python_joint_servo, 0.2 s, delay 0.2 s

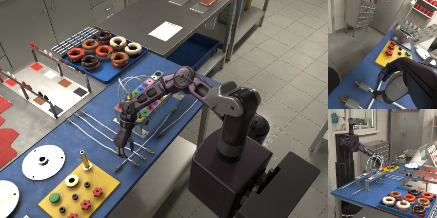R joints 93 12 -128 72 -24 47 109, 462 48 62, -24 -3 -97, -14 99 0, 29, tips 13 19 105, 20 60 105, 5 60 105, -9 34 55, -18 33 50. Torso joints 743. Base. Camera -137 428 1077, 49 -48 -73, -70 -71 0
arm.servo_j([1.619, 0.205, -2.230, 1.255, -0.422, 0.819, 1.897])
arm.gripper.move(0.029)
arm.move_thumb(0.013, 0.019, 0.105)
arm.move_index(0.020, 0.060, 0.105)
arm.move_middle(0.005, 0.060, 0.105)
arm.move_ring(-0.009, 0.034, 0.055)
arm.move_little(-0.018, 0.033, 0.050)
torso.move(0.743)
base.move(0.000, 0.000, 0.000)

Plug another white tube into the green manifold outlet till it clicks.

arm.servo_j([1.562, 0.226, -2.206, 1.293, -0.500, 0.793, 1.896])
arm.move_little(-0.018, 0.033, 0.049)
